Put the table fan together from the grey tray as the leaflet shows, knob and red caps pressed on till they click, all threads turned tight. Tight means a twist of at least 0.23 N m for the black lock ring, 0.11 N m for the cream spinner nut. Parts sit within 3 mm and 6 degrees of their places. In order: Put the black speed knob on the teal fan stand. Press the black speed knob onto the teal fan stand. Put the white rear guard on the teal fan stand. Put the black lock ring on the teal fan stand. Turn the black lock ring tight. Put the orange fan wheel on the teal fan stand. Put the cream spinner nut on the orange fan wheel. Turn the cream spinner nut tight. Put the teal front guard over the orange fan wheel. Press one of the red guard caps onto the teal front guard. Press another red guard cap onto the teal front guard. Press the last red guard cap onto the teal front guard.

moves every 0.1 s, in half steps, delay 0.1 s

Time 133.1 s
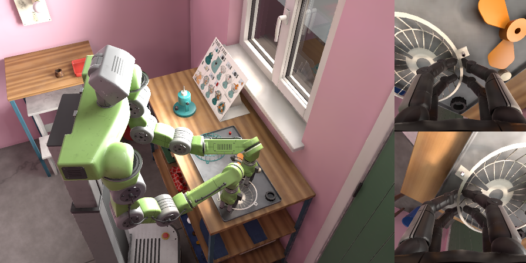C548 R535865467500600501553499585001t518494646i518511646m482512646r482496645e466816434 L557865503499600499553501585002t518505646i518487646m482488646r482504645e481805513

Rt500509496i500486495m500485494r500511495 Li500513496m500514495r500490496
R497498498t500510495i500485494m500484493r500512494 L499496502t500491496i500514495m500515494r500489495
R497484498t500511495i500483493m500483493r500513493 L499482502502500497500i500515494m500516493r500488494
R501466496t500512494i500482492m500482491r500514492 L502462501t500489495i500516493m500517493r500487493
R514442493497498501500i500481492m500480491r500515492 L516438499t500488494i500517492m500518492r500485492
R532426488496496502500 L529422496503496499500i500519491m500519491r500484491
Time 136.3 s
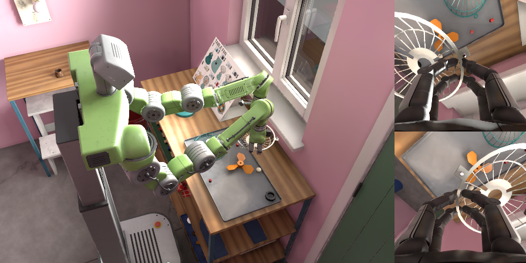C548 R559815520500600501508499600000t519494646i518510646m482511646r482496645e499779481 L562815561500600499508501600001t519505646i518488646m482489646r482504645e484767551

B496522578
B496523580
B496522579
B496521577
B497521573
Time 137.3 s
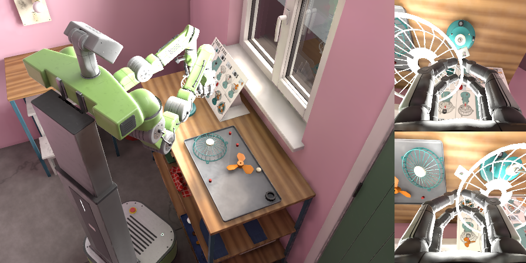C548 R502815607499600501455499589000t519494646i518510646m482511646r482496645e473779541 L483815644501600499455502589001t519505646i518488646m482489646r482504645e424767594

Rt500513493i500482491r500514493 B499510532
B499506523
B500503513
hold
hold
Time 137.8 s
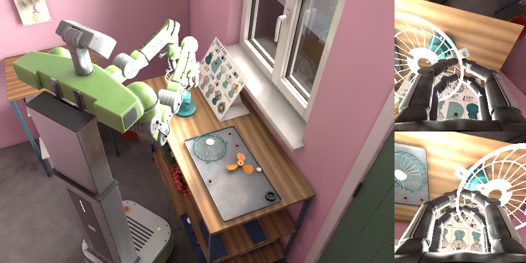C548 R488814618499600501447499584000t519494646i518510646m482511646r482496646e466779548 L466815653501600499447502585001t519505646i518488646m482489646r482504645e414767597

hold
L496496499503500502500
hold
hold
hold
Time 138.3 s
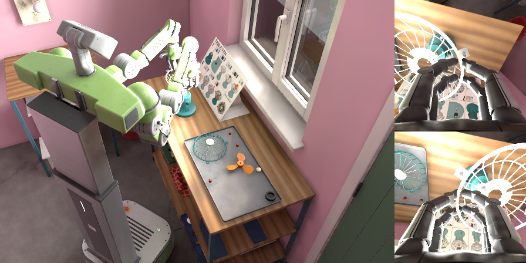C548 R489815618499600501447499585000t519494646i518510646m482511646r482496646e467779548 L467815652501600499447501585001t519505646i518488646m482489646r482504645e415767597

hold
R510502490498502499500 L508502491502502501500
R518506481498504499500e506496492 L520504485503504502500e508502498
R527508475497506498500 L531506480503506502500e523498494
R532510471497508498500 L537508477503506502500i500516493r500483490
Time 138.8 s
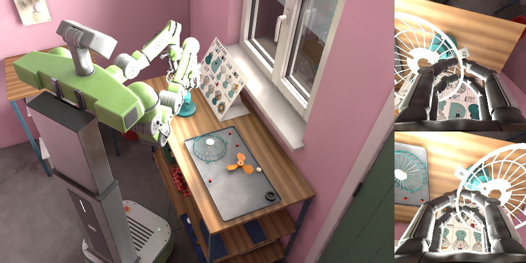C548 R492815615499600501448498585000t519494646i518509646m482510646r482496646e468779545 L470816651500600499448501586001t519505646i518488646m482489646r482504645e417767596

R527510475 L532508481503506502500
R518506484497504498500 L521504487503504499500
R508502491 L507500493503502499500
Re498478496 L499498497
R498498496t499513493i501483492m501482491r501515492
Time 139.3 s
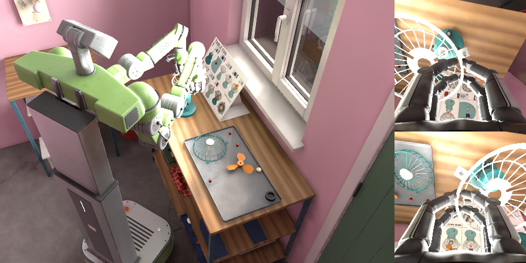C548 R497818611499600501451499587000t519494646i518509646m482510646r482496646e469780543 L477818647500600499451501587001t519505646i518488646m482489646r482504645e420767595

hold
R499500497498502499500
hold
hold
R491490503497500498500 L487490505
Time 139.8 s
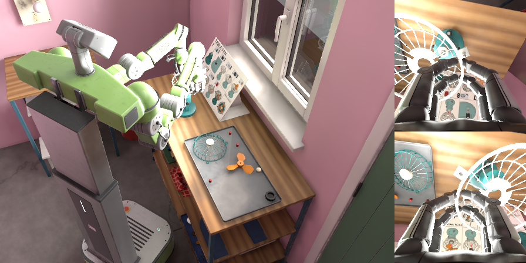C548 R497818611499600501451498587000t518493646i518509646m482510646r482496646e469780543 L477818647500600499451501587001t519505646i518488646m482489646r482504645e420767595

R482482509497498498500 L476482510504498501500
R474484516497496498500 L467484516502496501500
R472492520497496498500 L463492518502496501500
R477504516 L470502516503496502500
R486512510498498499500 L479510510
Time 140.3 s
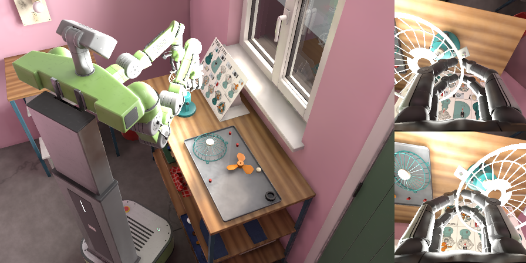C548 R492815615499600501449499586000t518493646i518509646m482510646r482496646e468778546 L471815650501600499450502586001t519505646i518487646m482489646r482504645e417767597

R494510501 L491506503
L496502499
R499500497
hold
Rt500514493i501484493
